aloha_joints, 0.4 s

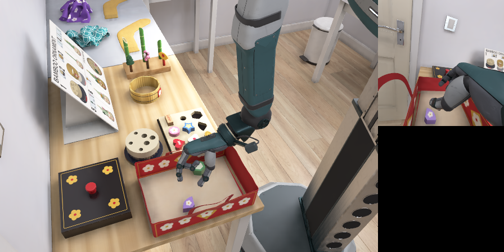R joints -24 92 99 -68 36, 497 233 137, 23 50 -84, 97 -8 22, 24, tips 15 20 124, 15 74 126, 6 44 74. Torso joints 979. Base. Camera 479 674 780, 4 -70 -71, -100 -6 0
[-0.425, 1.600, 1.732, -1.192, 0.636, 0.25, 0.015, 0.020, 0.124, 0.015, 0.074, 0.126, 0.006, 0.044, 0.074, 0.979, 0.000, 0.000, 0.000]

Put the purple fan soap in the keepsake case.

[-0.419, 1.786, 1.510, -1.139, 0.920, 0.25, 0.015, 0.020, 0.124, 0.015, 0.074, 0.126, 0.006, 0.044, 0.074, 0.979, 0.000, 0.000, 0.000]
